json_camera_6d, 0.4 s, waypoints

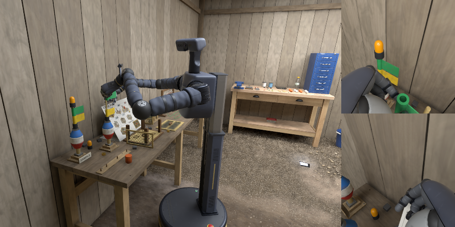R -455 -77 1514, 1 92 -39, -100 -1 -5, 20, tips 15 23 124, 15 72 125, 6 43 74, -10 40 66, -21 40 60. L -403 -114 1275, -30 57 77, 88 -14 45, 5, tips 15 -33 124, 15 -62 126, 7 -45 63, -10 -43 56, -22 -42 51. Base. Camera 1428, 2 -96 -29
{"right": {"position": [-0.455, -0.077, 1.514], "rotation": [0.048, -0.391, -0.919, -0.999, -0.006, -0.050], "gripper": 0.020, "thumb": [0.015, 0.023, 0.124], "index": [0.015, 0.072, 0.125], "middle": [0.006, 0.043, 0.074], "ring": [-0.010, 0.040, 0.066], "little": [-0.021, 0.040, 0.060]}, "left": {"position": [-0.403, -0.114, 1.275], "rotation": [-0.359, -0.811, 0.462, 0.885, -0.138, 0.446], "gripper": 0.005, "thumb": [0.015, -0.033, 0.124], "index": [0.015, -0.062, 0.126], "middle": [0.007, -0.045, 0.063], "ring": [-0.010, -0.043, 0.056], "little": [-0.022, -0.042, 0.051]}, "base": [0.000, 0.000, 0.000]}

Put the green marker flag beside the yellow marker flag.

{"right": {"position": [-0.456, -0.077, 1.514], "rotation": [0.048, -0.391, -0.919, -0.999, -0.006, -0.050], "gripper": 0.020, "thumb": [0.016, 0.022, 0.124], "index": [0.015, 0.071, 0.125], "middle": [0.006, 0.044, 0.074], "ring": [-0.010, 0.040, 0.066], "little": [-0.021, 0.040, 0.060]}, "left": {"position": [-0.411, -0.124, 1.295], "rotation": [-0.358, -0.812, 0.461, 0.885, -0.137, 0.445], "gripper": 0.000, "thumb": [0.017, -0.044, 0.121], "index": [0.017, -0.052, 0.123], "middle": [0.007, -0.045, 0.063], "ring": [-0.010, -0.044, 0.056], "little": [-0.022, -0.042, 0.051]}, "base": [0.000, 0.000, 0.000]}
